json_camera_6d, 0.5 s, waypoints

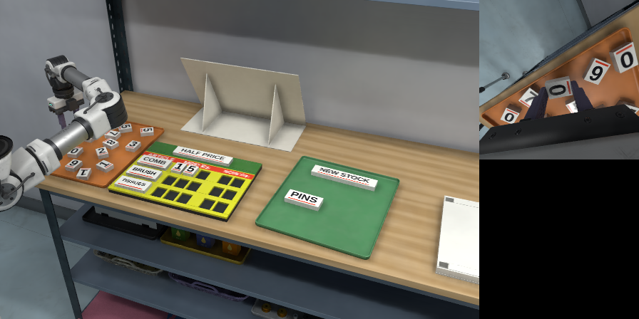R -594 -119 1793, 1 83 55, 65 -42 63, 45. Base. Camera 1801, -1 -84 -55
{"arm": {"position": [-0.594, -0.119, 1.793], "rotation": [-0.761, -0.354, 0.544, 0.649, -0.423, 0.632], "gripper": 0.045}, "base": [0.000, 0.000, 0.000]}

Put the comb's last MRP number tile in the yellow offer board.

{"arm": {"position": [-0.560, -0.129, 1.764], "rotation": [-0.615, -0.432, 0.660, 0.788, -0.347, 0.508], "gripper": 0.035}, "base": [0.000, 0.000, 0.000]}
